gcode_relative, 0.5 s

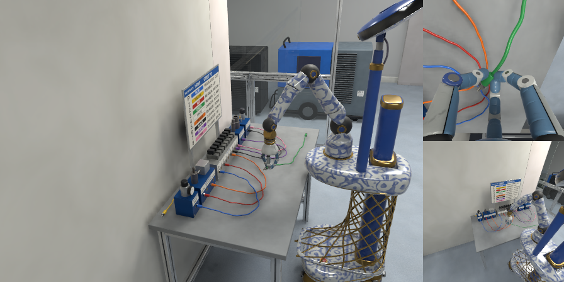R 397 203 938, -1 0 -100, -88 47 1, 6, tips 0 -17 146, 7 5 144, -4 6 143. Base. Camera 43 1792 1928, 36 -82 -45, -93 -37 -7

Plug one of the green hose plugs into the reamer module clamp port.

G91 G1 X52.2 Y14.1 Z5.8 A-0.2 B-0.3 C-11.0 S13.5
M100 (thumb) 0.0 -6.2 5.1
M100 (index) 6.1 4.0 8.1
M100 (middle) -6.1 3.0 8.2
